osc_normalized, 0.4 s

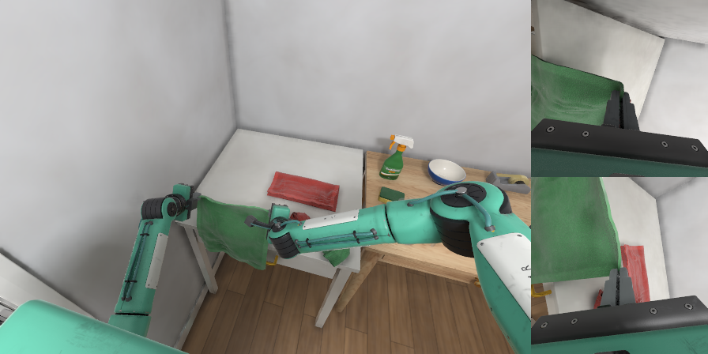R 633 145 918, 75 37 -55, 59 0 80, 2. L 634 421 917, 80 -1 -59, 59 1 80, 3. Base. Head 16 44. Camera 134 25 1586, 69 20 -70, 28 -96 0

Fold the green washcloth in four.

[0.264, -0.033, 0.108, 0.005, 0.070, -0.001, 1.00, 0.264, -0.038, 0.114, 0.003, 0.061, 0.000, 0.99, 0.000, 0.000, 0.000, 0.000, 0.000]
